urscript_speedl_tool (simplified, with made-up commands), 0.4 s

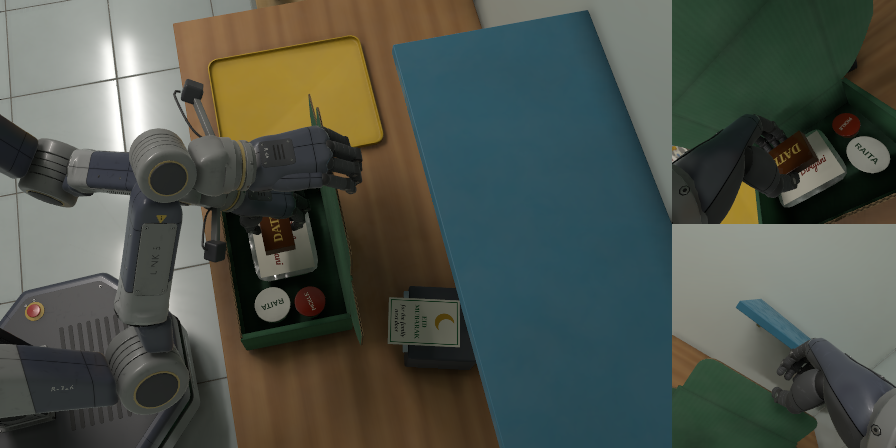R -7 895 421, 49 87 10, 85 -50 17, 19, tips 15 30 124, 21 63 125, 4 64 125, -12 65 122, -27 66 109. L -106 1141 433, 0 100 0, -98 0 -20, 45, tips 15 -17 124, 21 -76 126, 4 -77 125, -12 -76 121, -27 -73 110. Base. Camera 1258, -1 93 36, 100 1 0

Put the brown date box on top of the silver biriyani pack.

right: speedl(in_tool([-0.003, -0.001, 0.001, 0.00, 0.00, 0.00]), a=5)
right: rq_move(206)
right: set_thumb([0.000, 0.000, 0.000])
right: set_index([0.000, 0.000, 0.000])
right: set_middle([0.000, 0.000, 0.000])
right: set_ring([0.000, 0.000, 0.000])
right: set_little([0.000, 0.000, 0.000])
left: speedl(in_tool([0.000, 0.000, 0.000, 0.00, 0.00, 0.00]), a=5)
left: rq_move(176)
left: set_thumb([0.000, 0.000, 0.000])
left: set_index([0.000, 0.000, 0.000])
left: set_middle([0.000, 0.000, 0.000])
left: set_ring([0.000, 0.000, 0.000])
left: set_little([0.000, 0.000, 0.000])
set_base([0.000, 0.000, 0.000])
